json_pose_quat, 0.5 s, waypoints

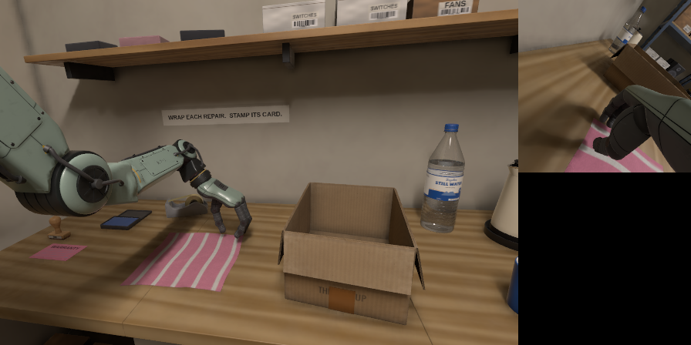R 663 -143 38, 0 0 -100, 3 -100 0, 34, tips 19 30 149, 27 82 150, 5 83 150, -16 83 145. Camera -28 -381 417, 94 20 -28, 19 -98 -5
{"arm": {"position": [0.663, -0.143, 0.038], "rotation": [0.000, -1.000, -0.016, 0.000], "gripper": 0.034, "thumb": [0.019, 0.030, 0.149], "index": [0.027, 0.082, 0.150], "middle": [0.005, 0.083, 0.150], "ring": [-0.016, 0.083, 0.145]}}

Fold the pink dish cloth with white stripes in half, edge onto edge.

{"arm": {"position": [0.664, -0.145, 0.019], "rotation": [0.000, -1.000, -0.015, 0.000], "index": [0.027, 0.083, 0.150], "middle": [0.005, 0.083, 0.149]}}
